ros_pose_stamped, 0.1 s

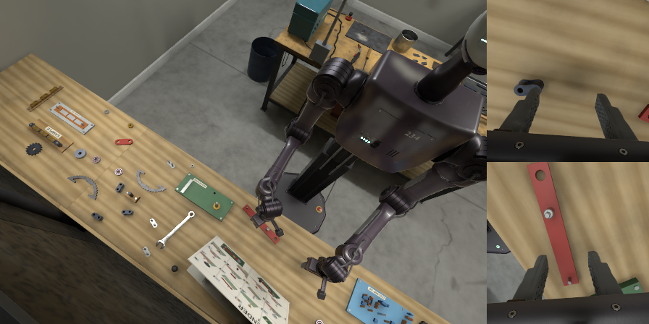R 414 -166 909, 0 0 -100, 93 -38 1, 47. L 466 120 900, -1 0 -100, 13 -99 0, 66. Base. Camera 701 -214 1967, -41 -14 -90, -54 83 11
right_pose: {position: {x: 0.4136, y: -0.1661, z: 0.9088}, orientation: {x: 0.830, y: 0.558, z: 0.001, w: 0.002}}
right_gripper: {position: 0.0467}
left_pose: {position: {x: 0.4664, y: 0.1200, z: 0.8997}, orientation: {x: 0.998, y: 0.066, z: -0.003, w: 0.000}}
left_gripper: {position: 0.0659}
base: {forward: 0.0000, left: 0.0000, turn_left: 0.000}

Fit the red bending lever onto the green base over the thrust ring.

right_pose: {position: {x: 0.4057, y: -0.1314, z: 0.8869}, orientation: {x: 0.791, y: 0.612, z: 0.001, w: 0.002}}
left_pose: {position: {x: 0.4666, y: 0.1204, z: 0.8995}, orientation: {x: 0.998, y: 0.066, z: -0.003, w: 0.000}}
base: {forward: -0.0001, left: 0.0002, turn_left: 0.000}
